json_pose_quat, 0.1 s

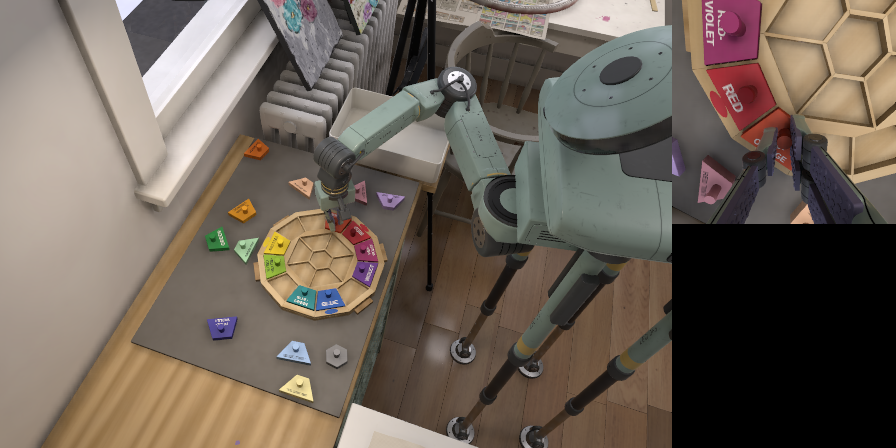R 604 -70 61, -1 -6 -100, 89 46 -4, 12. Base. Camera 492 725 1172, 8 -57 -82, -99 -16 2
{"arm": {"position": [0.604, -0.070, 0.061], "rotation": [0.010, 0.518, 0.855, -0.030], "gripper": 0.012}, "base": [0.000, 0.000, 0.000]}

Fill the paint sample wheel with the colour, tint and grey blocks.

{"arm": {"position": [0.603, -0.072, 0.056], "rotation": [0.002, 0.518, 0.855, 0.000], "gripper": 0.000}}
